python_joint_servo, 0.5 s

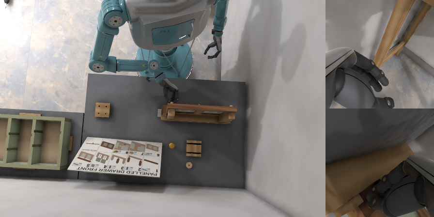R joints 26 34 -79 112 -55 -54 -15, 442 -83 865, 97 -25 0, 23 91 -34, 0, tips 15 43 123, 24 49 125, 7 49 124. L joints -39 22 -9 81 -17 15 108, 156 247 621, 30 -75 -60, -74 -57 35, 20, tips 15 -29 124, 23 -64 125, 6 -64 125. Torso joints 329. Base. Camera 613 -177 2244, -12 3 -99, 24 97 0
right.servo_j([0.456, 0.596, -1.385, 1.946, -0.959, -0.951, -0.258])
right.gripper.move(0.000)
right.move_thumb(0.015, 0.043, 0.123)
right.move_index(0.024, 0.049, 0.125)
right.move_middle(0.007, 0.049, 0.124)
left.servo_j([-0.676, 0.391, -0.163, 1.420, -0.290, 0.255, 1.879])
left.gripper.move(0.020)
left.move_thumb(0.015, -0.029, 0.124)
left.move_index(0.023, -0.064, 0.125)
left.move_middle(0.006, -0.064, 0.125)
torso.move(0.329)
base.move(0.000, 0.000, 0.000)

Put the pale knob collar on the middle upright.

right.servo_j([0.429, 0.591, -1.394, 1.970, -0.981, -0.976, -0.273])
right.gripper.move(0.020)
right.move_thumb(0.015, 0.030, 0.125)
right.move_index(0.024, 0.064, 0.125)
right.move_middle(0.007, 0.064, 0.125)
